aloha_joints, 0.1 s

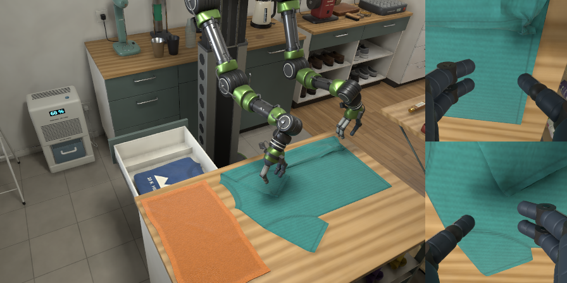R joints -8 34 61 -36 -90 -94, 680 -191 936, 2 8 -100, -19 98 7, 46, tips 0 -32 146, 12 31 146, -12 31 146. L joints 1 18 86 -35 -96 -101, 597 282 942, 6 -9 -99, 8 99 -9, 46, tips 0 33 146, 12 -31 147, -12 -31 147. Torso joints 724. Base. Camera 1454 -877 1901, -69 37 -62, 45 89 2
[0.024, 0.319, 1.507, -0.602, -1.668, -1.756, 0.37, 0.000, 0.033, 0.146, 0.012, -0.031, 0.147, -0.012, -0.031, 0.147, -0.140, 0.588, 1.063, -0.624, -1.577, -1.633, 0.37, 0.000, -0.032, 0.146, 0.012, 0.031, 0.146, -0.012, 0.031, 0.146, 0.724, 0.000, 0.000, 0.000]

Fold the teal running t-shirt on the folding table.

[0.020, 0.313, 1.521, -0.587, -1.593, -1.912, 0.37, 0.000, 0.032, 0.146, 0.012, -0.031, 0.147, -0.012, -0.031, 0.147, -0.127, 0.584, 1.077, -0.598, -1.482, -1.827, 0.37, 0.000, -0.032, 0.146, 0.012, 0.031, 0.147, -0.012, 0.031, 0.146, 0.724, 0.000, 0.000, 0.000]
